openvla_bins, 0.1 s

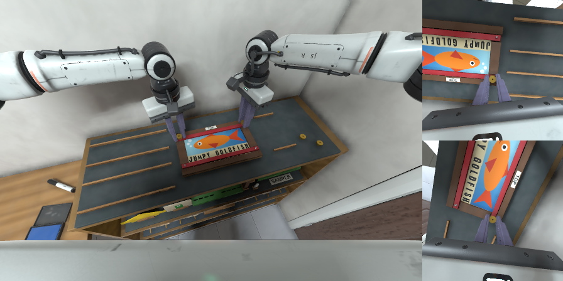R 122 -70 588, 0 58 81, -47 -72 52, 19. L -112 -18 548, 0 58 81, -87 40 -28, 19. Base. Head 0 54. Camera 484, 0 -58 -81

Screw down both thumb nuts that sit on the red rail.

128 128 128 128 148 156 68 128 128 128 128 148 156 58 128 128 128 128 128
